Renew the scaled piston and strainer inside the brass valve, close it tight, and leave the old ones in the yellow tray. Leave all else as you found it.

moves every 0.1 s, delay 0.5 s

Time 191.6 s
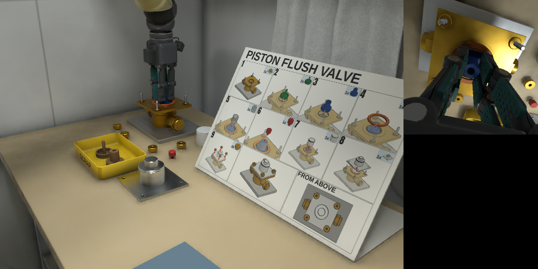C522 R473579529500600500556500417018e443472425

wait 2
R500489500
R503479499500500500506
R517480493
R532489488500500500512
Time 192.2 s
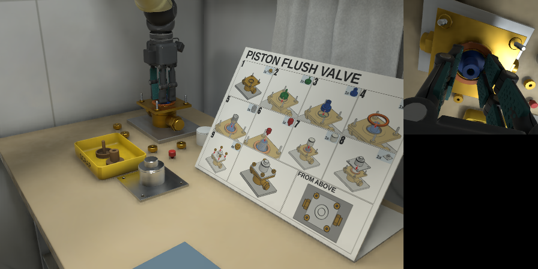C522 R473580529500600500556500417032e443472425

R543496485
R547499483500500500506e523511487
R548500483500500500500
R548502483500500500505
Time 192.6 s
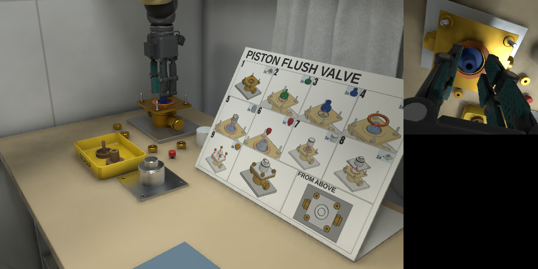C522 R474574529500600500556500417038e443469424

R545511484
R539521486
R526528491
R512528496
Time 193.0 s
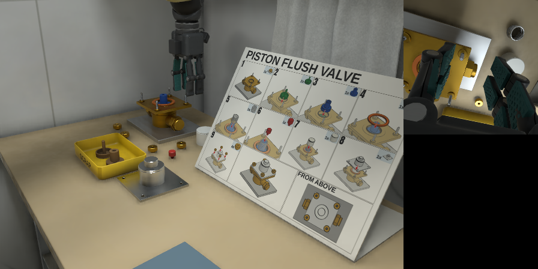C522 R493572522500600500556500417052e450471418

R503516499
hold
R499499500
R499500500
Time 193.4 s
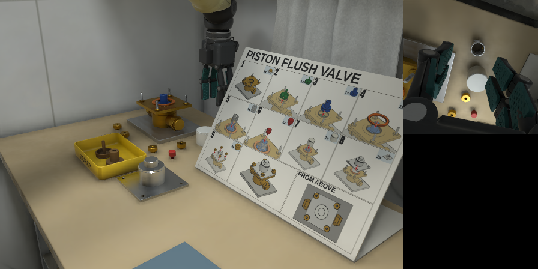C522 R512579515499600500556500417057e459480415

hold
hold
R499511500500500500483
R500522500
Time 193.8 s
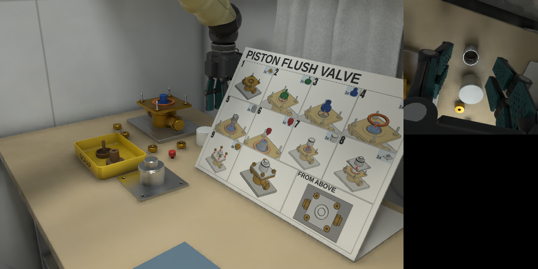C522 R514584514500600500556500417057e460486415

R500525501
R500519501
R499515500e503512501
R499514499
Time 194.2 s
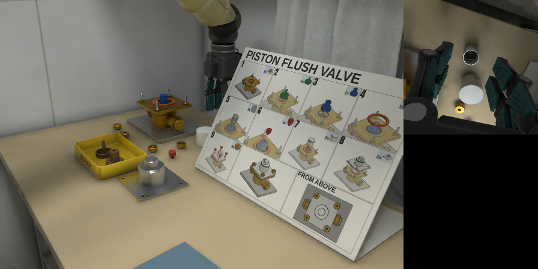C522 R514586514500600500556500417056e460487416

R500509499
hold
hold
R500499500500500500478
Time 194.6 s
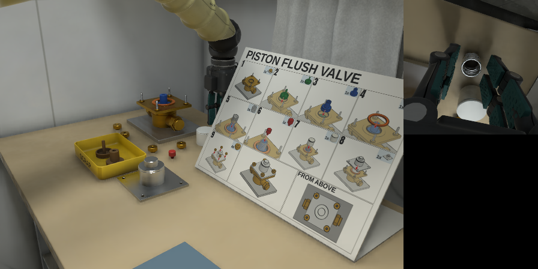C522 R514595514500600500556500417040e460492417

hold
hold
hold
hold
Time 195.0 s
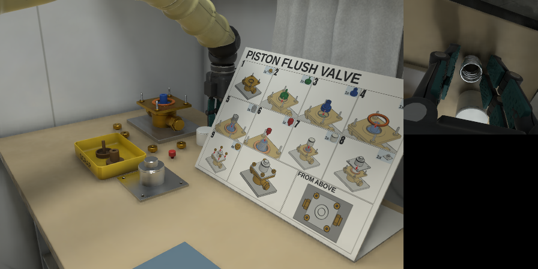C522 R514598514500600500556500417040e461494417

hold
R500494500
R500485500
R500471500
R499460500
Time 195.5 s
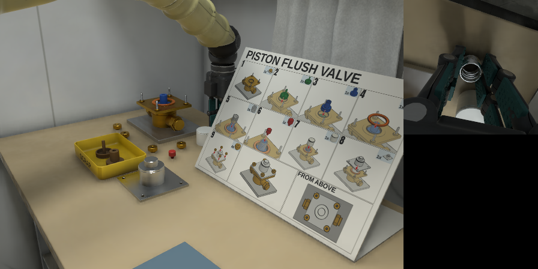C522 R514598514500600500556500417026e461494417

R495453501
R489452504
R477461509e489473499
R464472513e486475502
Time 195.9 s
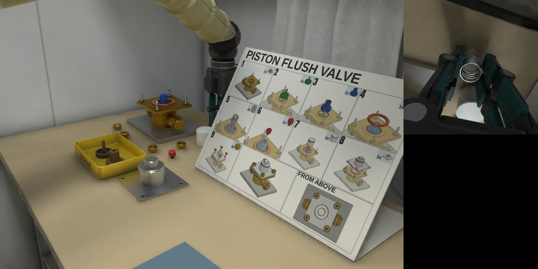C522 R514593514500600500556500417026e461492417

R455486516e482479507
R452495517e481485510
R451500517
R452500517
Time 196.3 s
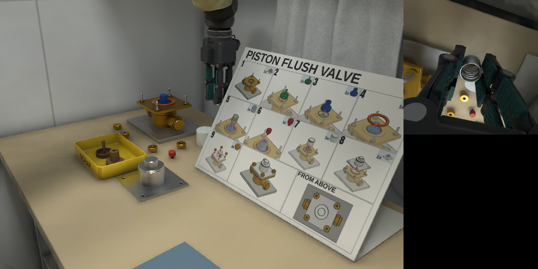C522 R510573515500600500556500417026e458479415

R457502515
R465505511
R481506506
R495505502
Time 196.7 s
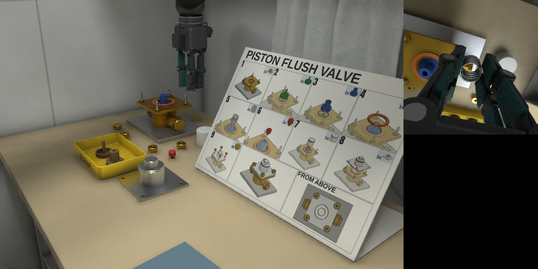C522 R490568523500600500556500417026e451470417

R500503500
hold
hold
R500499500
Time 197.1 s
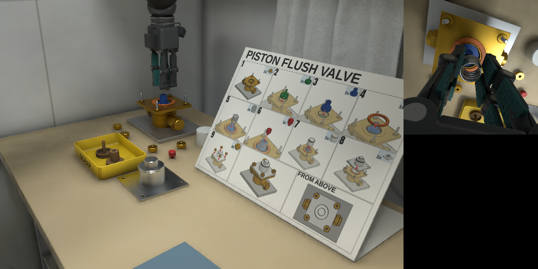C522 R473570529500600500556499417026e442466423

hold
R500501500
R500503500
R500504500
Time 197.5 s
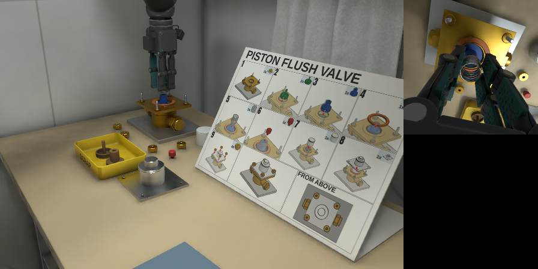C522 R473571529500600500556500417026e442467423

R500504500
R500504500
R500504500
R500505500
R500505499
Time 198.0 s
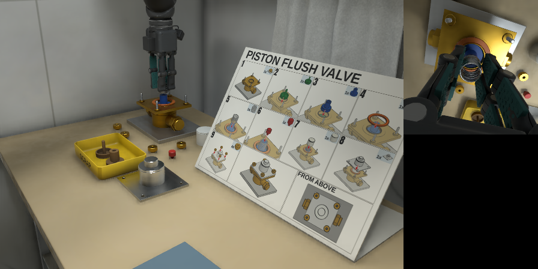C522 R473572529500600500556500417026e442467423

R500505499
R500504500
R499504501
R499505500
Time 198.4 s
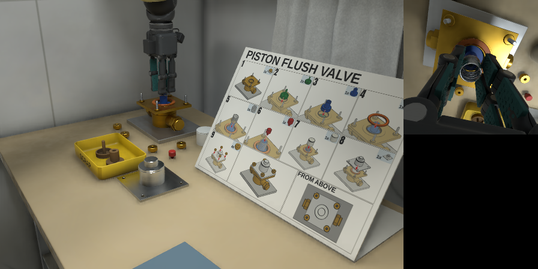C522 R473574529500600500556500417026e442468424

R500505500
R500505500
R500505500
R500504500
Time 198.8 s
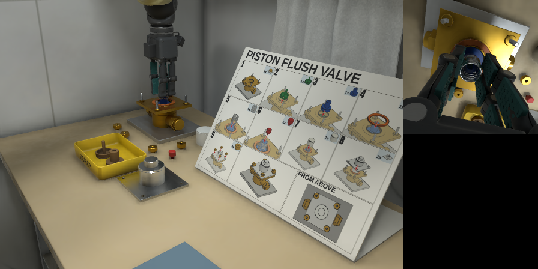C522 R473576529500600500556500417026e442469424

hold
R500500499
hold
hold
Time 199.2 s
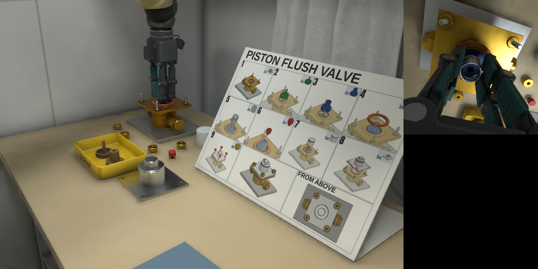C522 R473578529500600500556500417026e442471425

R500500500500500500514
hold
hold
R499499500
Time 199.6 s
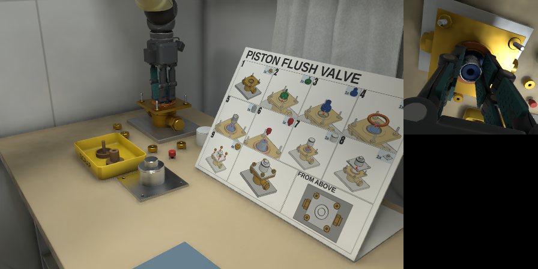C522 R473579529500600500556500417026e443471425

hold
hold
R500500500
hold
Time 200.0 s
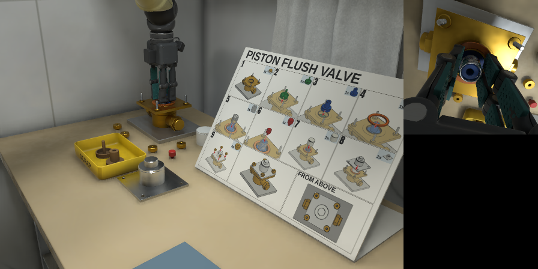C522 R473579529500600500556500417038e443471425

hold
R500489500e502495496
R500479497500500500503e502488493
R503481482e505477484
R505490466500500500507e510470476
R509495455e514467470
R509498451500500500503e514468467
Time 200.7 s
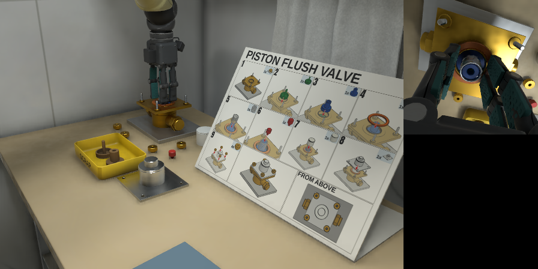C522 R473579529500600500556500417040e443471425

R509499450
R509499450499500501504
R508500450
R508504450
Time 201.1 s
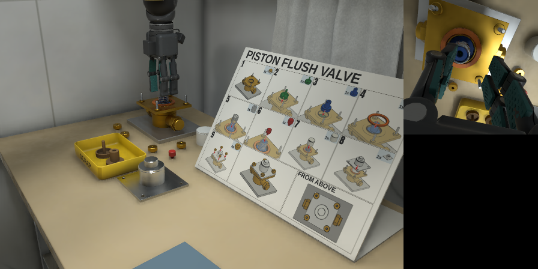C522 R474573521500600500556500417048e445462418

R508515455499500500503e512490475
R507525463
R505532477
R501529491
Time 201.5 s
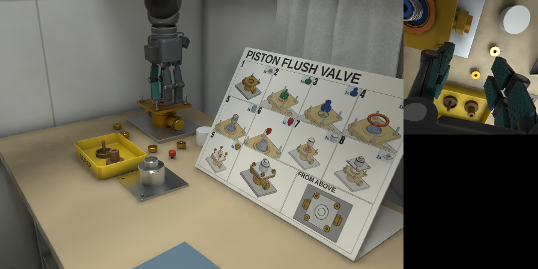C522 R478572497500600500556500417055e451446400

R499517497
R500505499
hold
hold
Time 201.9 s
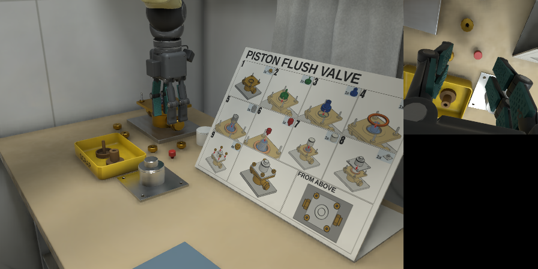C522 R481579480500600500556500417058e455443393

R500512501500501500470
R500523501
R500526500
R500522499e506514506
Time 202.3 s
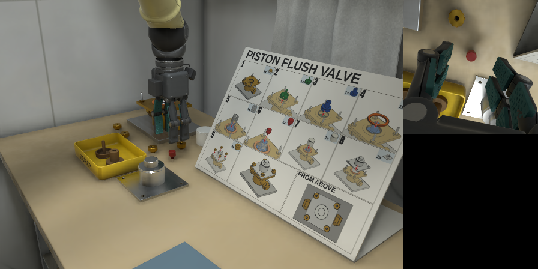C522 R482587477500600500556500417058e457447394

R499513499
hold
hold
R500499500500499500480
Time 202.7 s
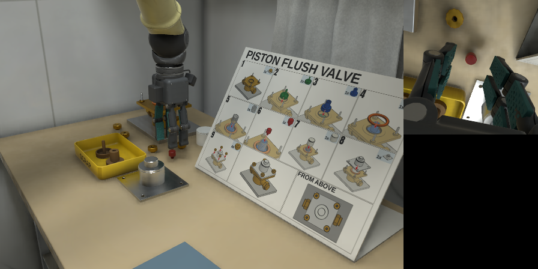C522 R482592477500600499556500417039e457450397

hold
hold
hold
hold
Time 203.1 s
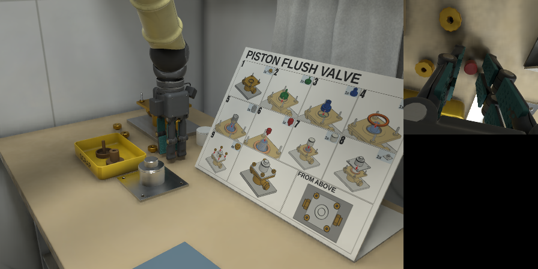C522 R482598477500600499555500417028e459454398

hold
R500494500
R500486500
R500473500
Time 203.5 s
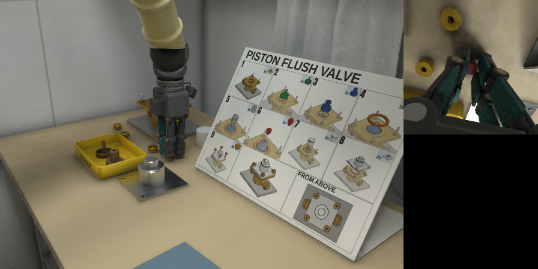C522 R482598477500600499556500417014e459454398

R500462501
R499454504
R497453510e492478487
R496461523500500500500e491489499
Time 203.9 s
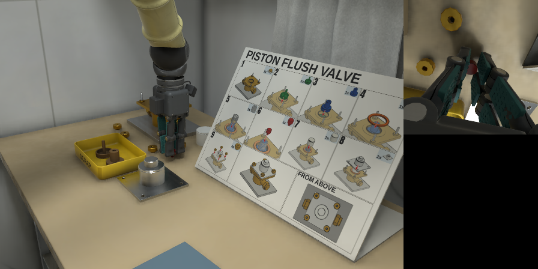C522 R482596477500600500556500417013e459453398

R494472536e490501513
R492486545e490512525
R491495550e490520531
R491501550e489524534
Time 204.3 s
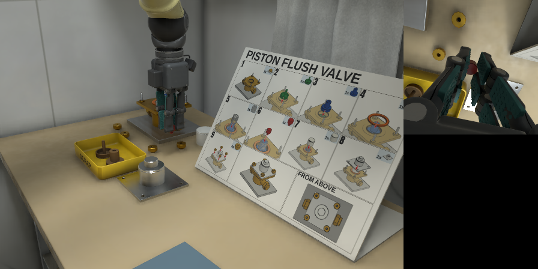C522 R481579478500600500556500417013e456444393

R491501550e488526533
R490501550e487528533
R490502549e487530532
R492503543
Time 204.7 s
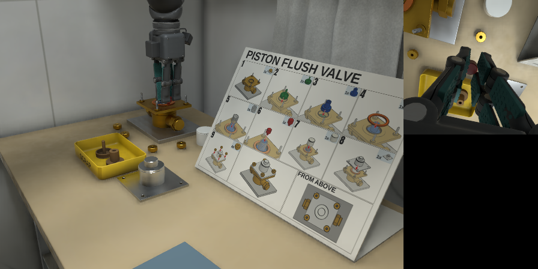C522 R478568498500600499556499417013e451446401

R494505535
R496505520
R499504506
R500502500
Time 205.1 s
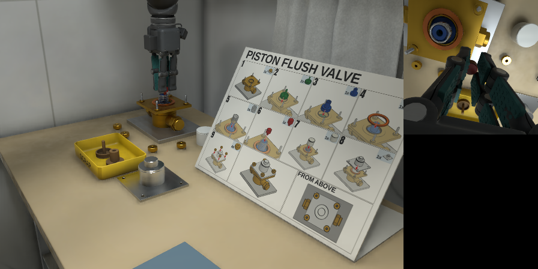C522 R475568517500600499556499417013e447455413

R500501499
hold
hold
hold
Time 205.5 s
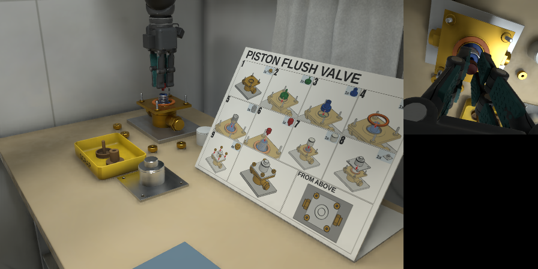C522 R473570529500600499556500417013e442466423

R500501500
R500503500
R500505500
R500505500
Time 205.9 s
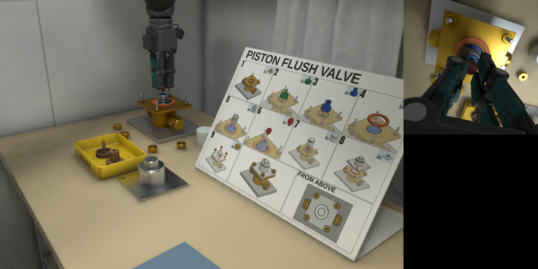C522 R473570529500600500556500417013e442467423

R500505500
R500505500
R500505500
R500505500
hold
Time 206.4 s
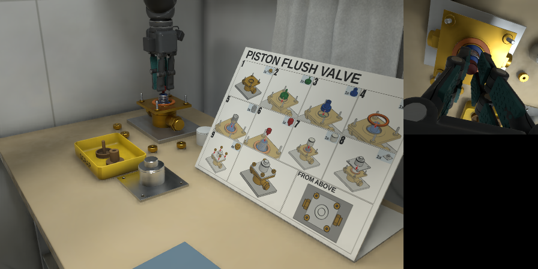C522 R473572529500600500556500417013e442467423

R499501499
hold
R500500500
hold
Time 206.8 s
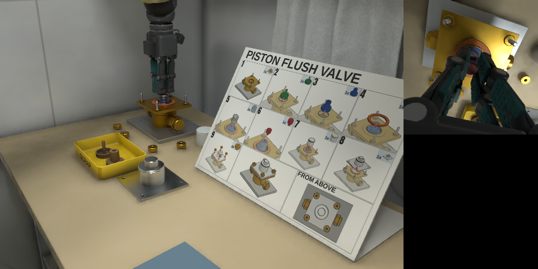C522 R473574529500600500556500417013e442469424

R500500500500500500515
hold
hold
R500500500
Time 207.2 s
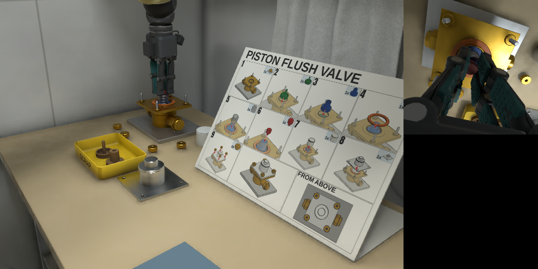C522 R473575529500600500556500417013e442469424

hold
hold
R500492500
R502486498500500500509
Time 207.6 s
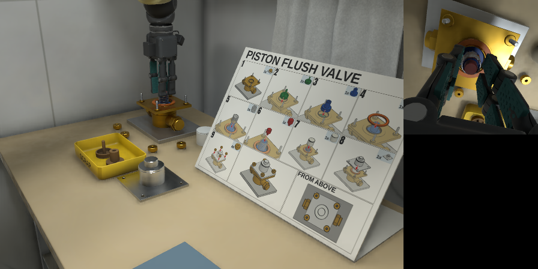C522 R473575529500600500556500417028e443469424

R512486488
R523491477500500500517
R532496469e522489476
R535499466500500500510e524491474
R535499466e522492475
